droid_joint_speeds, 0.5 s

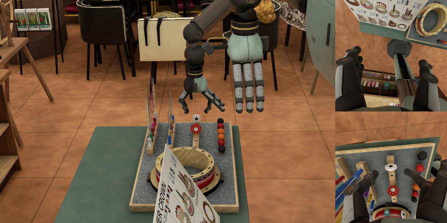R joints 91 69 -123 98 -58 -4 -54, 438 -450 885, -1 1 -100, -99 13 1, 59, tips 0 -39 145, 23 102 129, 0 38 146, -23 102 129. L joints 151 44 -121 130 -75 40 -100, 387 213 1258, 0 0 -100, 0 -100 0, 126, tips 0 76 145, 23 -74 147, 0 -74 147, -23 -74 147. Torso joints 847. Base. Camera 588 1218 1727, -2 -89 -45, -100 5 -5

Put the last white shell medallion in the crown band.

[-0.22, -0.06, 0.10, -0.10, 0.11, -0.04, -0.03, 0.78, 0.000, 0.035, 0.000, 0.000, 0.000, 0.000, 0.000, -0.034, 0.000, 0.000, 0.000, 0.000, 0.00, 0.00, 0.00, 0.00, 0.00, -0.01, 0.00, 0.00, 0.000, 0.000, 0.000, 0.000, 0.000, 0.000, 0.000, 0.000, 0.000, 0.000, 0.000, 0.000, 0.002, 0.000, 0.000, 0.000]
